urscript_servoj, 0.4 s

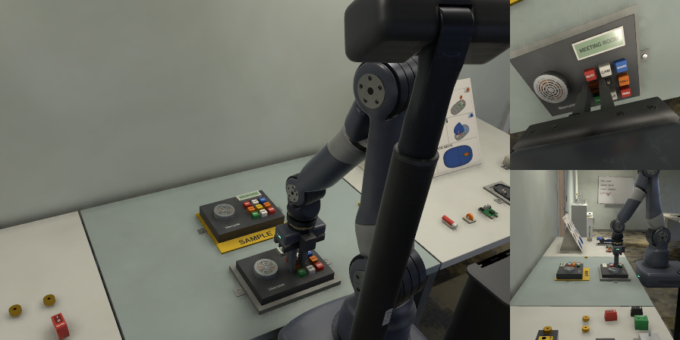R joints -9 18 129 0 34 9, 297 38 49, -1 0 -100, -1 -100 0, 17. Torso joints 499. Base. Camera -403 567 869, 73 -42 -54, -47 -88 5
servoj([-0.1570, 0.3077, 2.2502, 0.0014, 0.5924, 0.1626])
rq_move(215)
set_torso([0.499])
set_base([0.000, 0.000, 0.0000])

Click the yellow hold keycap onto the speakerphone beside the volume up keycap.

servoj([-0.1594, 0.3044, 2.2480, 0.0004, 0.5984, 0.1658])
rq_move(180)
